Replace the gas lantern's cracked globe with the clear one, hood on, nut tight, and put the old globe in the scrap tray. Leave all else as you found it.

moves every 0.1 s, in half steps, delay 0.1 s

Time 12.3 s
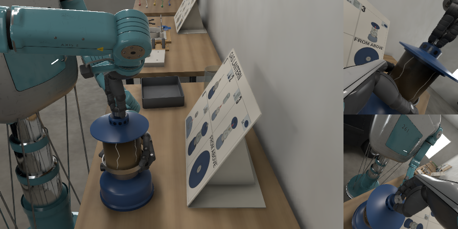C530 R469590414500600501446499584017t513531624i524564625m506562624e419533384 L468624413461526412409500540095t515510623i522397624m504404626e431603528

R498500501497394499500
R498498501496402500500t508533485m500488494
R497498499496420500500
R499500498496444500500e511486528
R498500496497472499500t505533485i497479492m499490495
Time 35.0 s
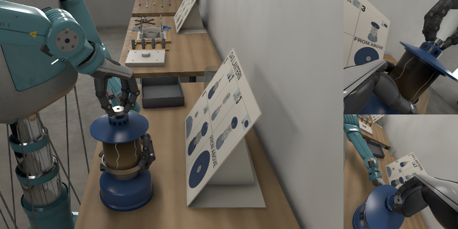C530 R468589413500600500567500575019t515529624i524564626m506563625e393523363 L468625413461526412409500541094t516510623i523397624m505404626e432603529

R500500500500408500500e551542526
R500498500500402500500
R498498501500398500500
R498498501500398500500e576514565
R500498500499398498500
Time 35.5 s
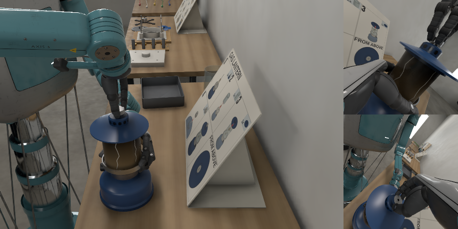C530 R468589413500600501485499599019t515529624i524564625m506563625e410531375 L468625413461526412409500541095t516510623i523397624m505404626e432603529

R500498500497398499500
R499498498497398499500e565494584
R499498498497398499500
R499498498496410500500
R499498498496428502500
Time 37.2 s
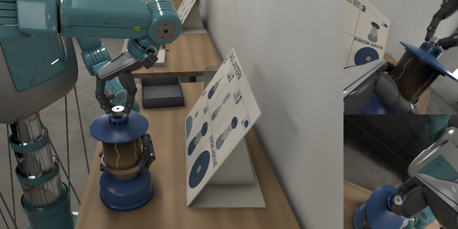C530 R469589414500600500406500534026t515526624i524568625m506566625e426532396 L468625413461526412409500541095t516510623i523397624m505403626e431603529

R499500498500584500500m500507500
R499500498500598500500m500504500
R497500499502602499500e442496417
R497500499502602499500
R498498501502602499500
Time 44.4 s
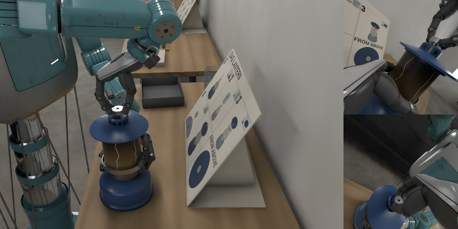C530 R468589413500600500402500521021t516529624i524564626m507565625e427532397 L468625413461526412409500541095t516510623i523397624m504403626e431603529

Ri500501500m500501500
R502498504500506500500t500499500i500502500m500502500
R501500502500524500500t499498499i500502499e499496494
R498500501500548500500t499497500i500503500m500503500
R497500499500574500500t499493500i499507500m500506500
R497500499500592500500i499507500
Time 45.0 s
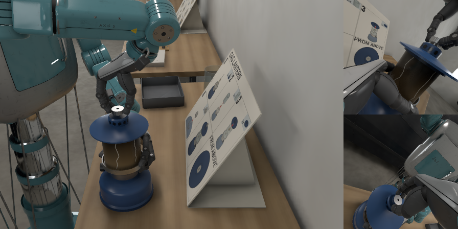C530 R468589414500600500414501552030t516525624i524569625m507570625e424532392 L468625413461526412409500541095t516510623i523397624m504403626e431603529

R499500498501600502500i500504500e451496426
R499498498501602502500i500501500m499501500
R499498498500602500500
R497500499502602499500
R497500499502602499500e418480433
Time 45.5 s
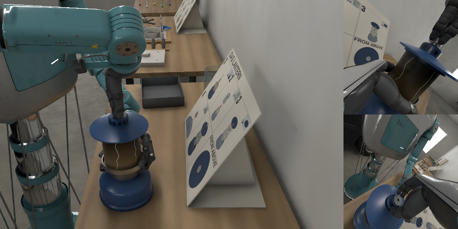C530 R468589413499600499491501600037t516521624i524573625m506573625e407531372 L468625413461526412409500541095t516510623i523397624m504404626e431603529

R498498501502602499500
R498498501501596497500
R498500501501590497500e447454477
R498498501502580499500e471434494
R499498503502566499500
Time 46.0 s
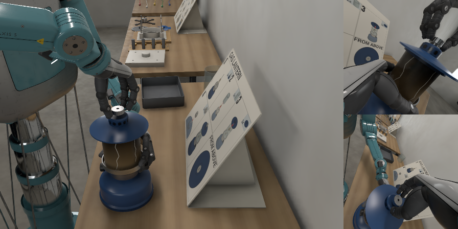C530 R468589413500600499569501572037t516521624i524573625m506573625e393519363 L468625413461526412409500541095t516510623i523397624m504403626e431603529

R498500501500558500500
R498500501500556500500e501464511
R497500504502560499500e496506495
R498500501502564499500e496540487
R502498499500566500500e508542494
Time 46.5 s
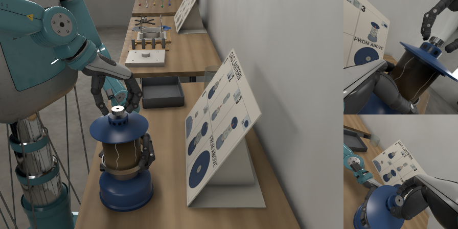C530 R467589414500600500597500526037t516521624i524573625m506573625e392514364 L468625413461526412409500541095t516510623i523397624m504403626e431603529

R504498498500578500500
R503498501499594498500
R501500502499602498500e564498540
R501500502500602500500
R501500502498602501500
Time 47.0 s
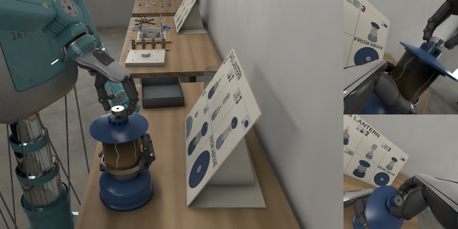C530 R468588414500600501584500445037t516521624i524573625m506573625e404518371 L468625413461526412409500541095t516510623i523397624m504403626e431603529

R501502502498602501500e574500569
R501502502498602501500e565496570
R500500500498600501500
R498500501499586503500e542510553
R496500502501566502500e528494544
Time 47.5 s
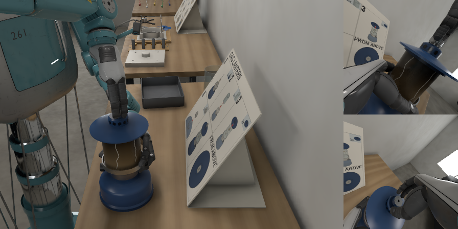C530 R468589414500600500509500400037t516521624i524573625m506573625e420520387 L468625413461526412409500541095t516510623i523397624m504404626e431603529

R499498503500536500500
R500500500498512501500
hold
R500500500500500500500
Rt500502500i500498500m500498500
Rt500507500i500492500m500492500
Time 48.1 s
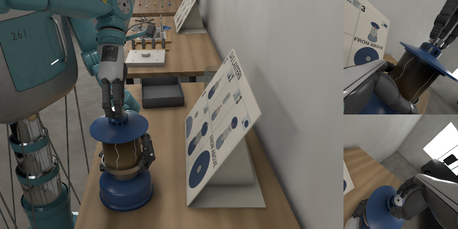C530 R468588414500600500493500400037t516521624i524573625m506573625e422519391 L468625413461526412409500541095t516510623i523397624m504404626e431603529

R499502498t500502500i500497500m500498500
R499502498500498500500t500505499i500497499m500498499
Rt499502500i500496500m500496500
Rt499503500
R500500500500496500500i500496500m500496500
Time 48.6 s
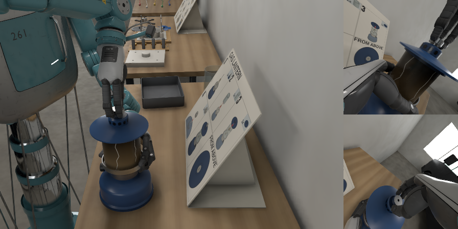C530 R468589414500600500494500400025t515527624i524566625m506566625e421519390 L468625413461526412409500541095t516510623i523397624m504403626e431603529

R498500501500478500500t500500501i500499500m500497500
R498500501500456500500t501504499i500497499m500498499e483484479
R500498500500430500500t501510497i499494498m500495498
R500498500500410500500t501514496i499492498m500494497
R500498500502400499500e445482442
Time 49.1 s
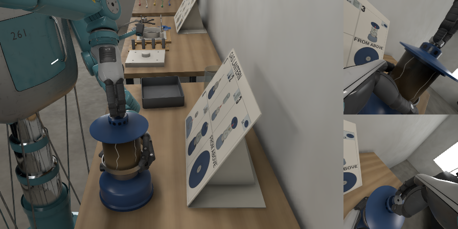C530 R468589413500600500533500406020t515529624i524564625m506563625e415515383 L468625413461526412409500541095t516510623i523397624m504403626e432603529

R500498500502398499500t501513497i499491498m500494498
R498498501500400500500m500494498e429490437
R498498501500400500500
R498498501501398502500
R498498501501400502500e440494463
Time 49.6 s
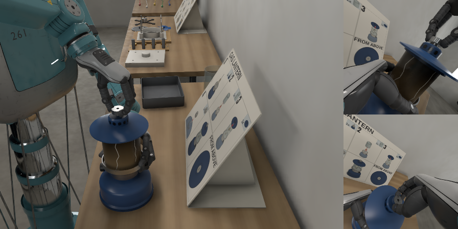C530 R468589413500600500596500471019t515529624i524564626m506563625e397514367 L468625413461526412409500541095t516510623i523397624m504404626e431603529

R498500501503414501500
R498500501503430501500e480478496
R498498501500438500500
R500498500500442500500e493504495
R500498500501444502500
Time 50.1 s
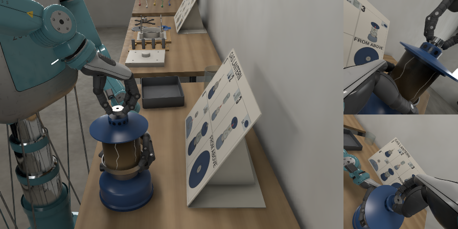C530 R468588413500600499591500541019t515529624i524564626m506563625e392511365 L468625413461526412409500541095t516510623i523397624m504404626e431603529

R499498498501442502500
R497498499500440500500
R497498499500428500500
R500498500500416500500
R500498500500408500500
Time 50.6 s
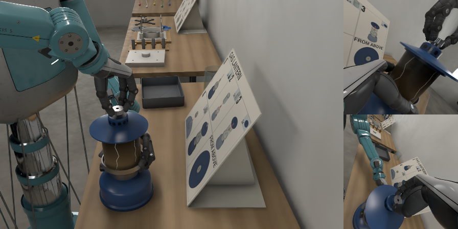C530 R468588413500600500553500585019t515530624i524564626m506563625e396526364 L468625413461526412409500541095t516510623i523397624m504404626e431603529

R500498500500402500500e565528542
R500498500500398500500
R500498500500398500500
R500498500500398500500e577508576
R499498498497398499500
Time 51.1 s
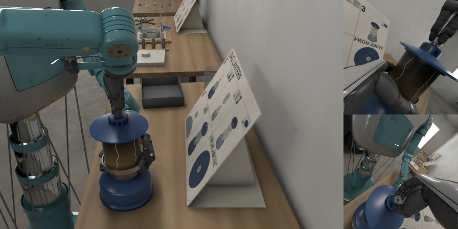C530 R468588413500600501465499594019t515529624i524564626m506563625e415532379 L468625413461526412409500541095t516510623i523397624m504404626e431603529

R500498500497398499500t503513496i498491497
R500500500497398499500e552492579
R500500500498412501500
R499498498496430500500
R499500498496458500500
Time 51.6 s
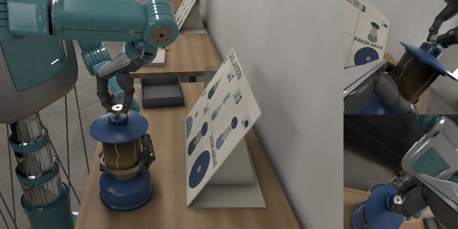C530 R468588414500600501406499534019t516529624i524564625m506562625e426531396 L468625413461526412409500541095t516510623i523397624m504403626e432603529

R499500498497482499500
hold
R501500497500500500500
hold
hold
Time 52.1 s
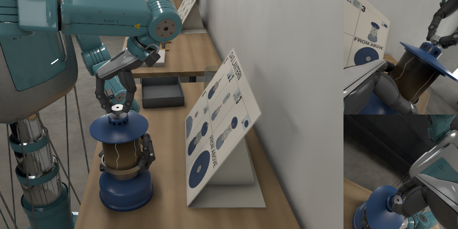C530 R468588413500600500402500521019t516529624i524564625m506562625e427531398 L468625413461526412409500541095t516510623i523397624m504403626e432603529

hold
R500498500
R500496500
R499494498
R499492498
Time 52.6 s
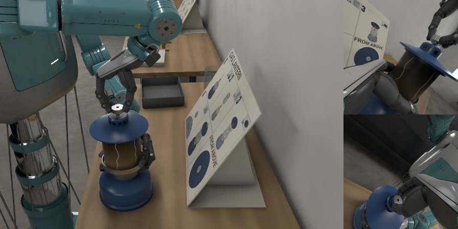C530 R468587413500600500402500521019t516529624i524564625m506562625e427530397 L468625413461526412409500541095t516510623i523397624m504403626e432603529

R500490500
R500488500
R500488500
R500490500
R500494500t501513496
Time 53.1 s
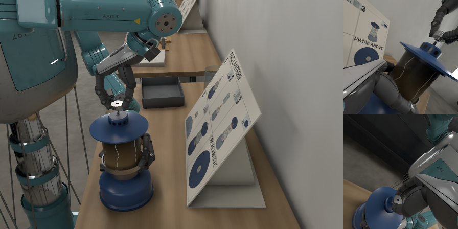C530 R468585413500600500402500521019t516529624i524564625m506562625e427529397 L468625413461526412409500541095t516510623i523397624m504404626e432603529

hold
hold
R495494485500504500500 Lt499489502i497523503m502504500
R488490466500510500500 Lt499495501i498510502m501502500
R478492442500518500500e472488451 L500500500t500501500i500499500m500499500
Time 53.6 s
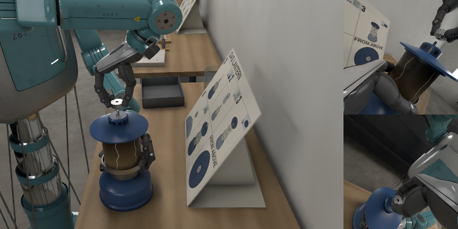C530 R468583411500600500403500523019t515529624i524564625m506562625e425529394 L468625413461526412409500541095t516510623i523397624m504404626e432603529

R470500425500524500500 L501500502
R464508417500530500500 L507496514t500501500i500499500m501498500
R461518416500532500500 L515490531t500501500i499499500m501497500
R463528420500532500500 L527482556t500503499i499498500m501496500
R463534424500532500500e454514451 L531476572501500497500t500506498i499495498m501489498
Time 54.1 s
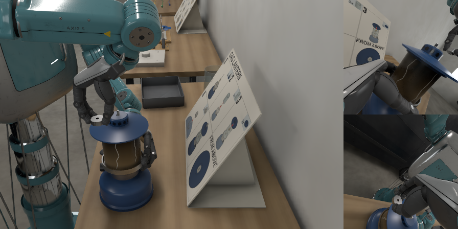C530 R459586391500600500411500546019t515529624i524564625m506562625e413530378 L470623418460526412409500541096t516513623i523393623m503399626e432603534

R462540427500530500500e459514458 L531472574506504495500t500509495i499492495m501485494
R465542433500528500500e463518465 L529466564513508489500t498509495i499491494m500486493
R473538449498520501500 L522454545519510484500t500506496i499494496m500492495
R482528467498512501500 L514446529523512480500t500502498
R491514482 L508440516527512478500
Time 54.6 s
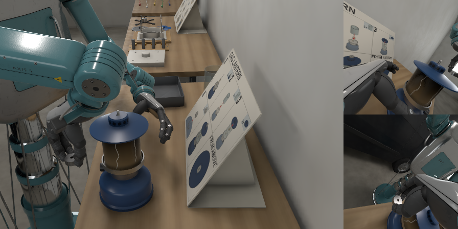C530 R451596374500600500425500566019t515529624i524564625m506562625e405534370 L477614434459539418411503546096t515523617i521383618m504383619e438601547

L504438509527512478500
L500436500527512478500
L497436495527512478500
L497436488527512478500
L495436485527512478500
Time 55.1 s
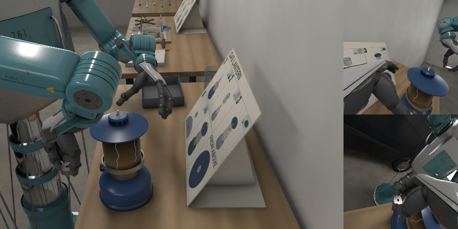C530 R450597373500600500426500567019t515529624i524564625m506562625e404534370 L478599436462566436418508557096t515523617i521383618m504382619e450594542

L490438480527512478500
L489440477527512478500
L488444470527512478500
L484448463527514478500e554432438
L482452458527514478500e558414441
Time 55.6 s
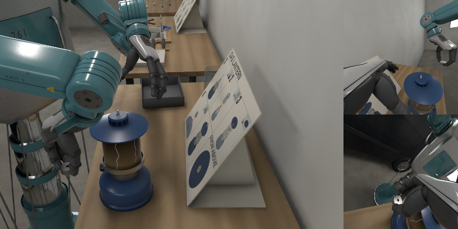C530 R450597373500600500426500567019t515529624i524564625m506562625e404534370 L475584430472587459427509567096t515523617i521383618m504382619e464581527

L481458456527512478500e546414435
L478468451525510479500e523428424
Rt500513496 L477482444525512479500
L477504444527512478500
L479524452525512479500
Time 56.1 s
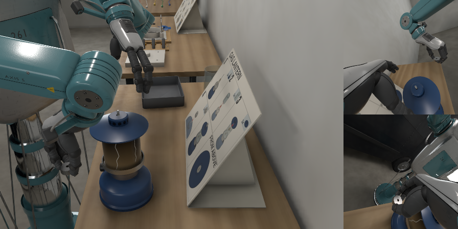C530 R450597373500600500426500567019t515529624i524564625m506562625e404535370 L471576419486597482435505576096t515523617i521383618m504382619e470564511

L485536469523510482500e490470461
L493538486515508486500e499474480
L497524495507504492500e502486495
L500510500
hold
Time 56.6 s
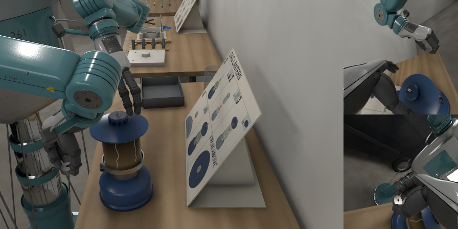C530 R450597373500600500426500567019t514529624i524564625m506562625e404534370 L468584413500600500442500581096t515523617i521383618m504382619e468557501

L500500500
L500502500t500499501i500503502m500504502
L499512503t500492504i500509505m500509505
Rt502514497m500495499 L500526504t500489507i500512507m500513506
L500536504i500512505m500512504
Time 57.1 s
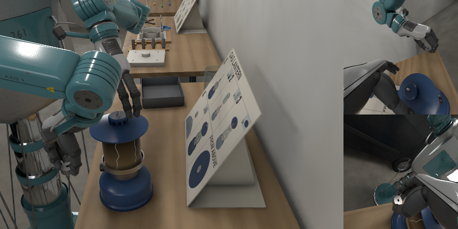C530 R450597373500600500426500567019t514529624i524564625m506562625e404534370 L468587413500600500442500581096t515517620i521390622m504391623e468559502

L501540502t500494503i500512503m500511502
L500534500t500492502i500512501m500511500
L500524500t500489501i500507499m500513500
L500514500t500491501i500505498m500512500
L501506502t500490500i500507499m500512500
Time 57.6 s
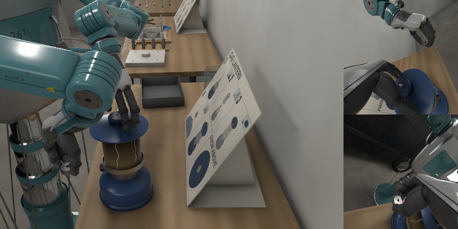C530 R450597373500600500426500567019t514529624i524564625m506563626e404534370 L468594413500600500442500581079t515503624i521408625m504410625e467563504

Lt500488500i500512500m500512500
Lt500488500i500513500m500512500
Rt503513496m499494497 Lt500488500i500512500m500512500
Lt500489500i500512500m500512500
Lt500490500i500512500m500511500
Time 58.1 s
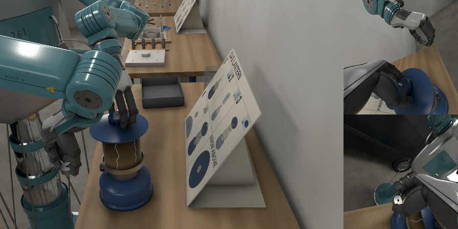C530 R450597373500600500426500567019t515529624i524564625m506562625e404534370 L468594413500600500442500581043t515486624i521426625m504429625e467563504

Lt500490500i500510500m500505500
Rt502514496m500496498 Lt500499500i500502500m500501500
Lt501493499i500504499m500502499
Lt501487497i500508497m500504498
Lt501485497i500510497m500506498
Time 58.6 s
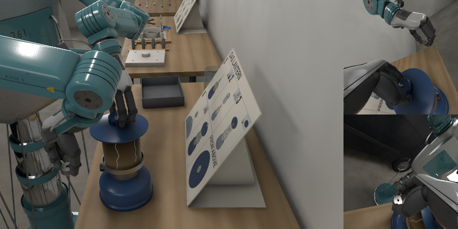C530 R450597373500600500426500567019t515529624i524564625m506562625e404534370 L468594413500600500442500581036t515482624i522430625m504431625e467563504

Lt501483497i499513497m500509498
Lm500508498
hold
Lt502483497
L498498501
L498486501
L498470501
L498448501
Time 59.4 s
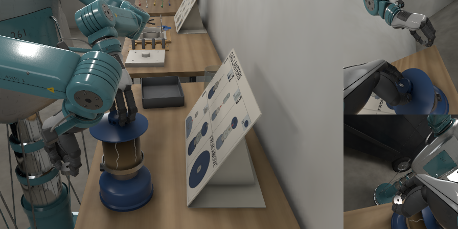C530 R450597373500600500426500567019t515529624i524564625m506562625e404534370 L468592413500600500442500581036t515482624i521430626m504432626e467562503

L499432503
L499420516
L501420538e525462515
L503450570
L504488596
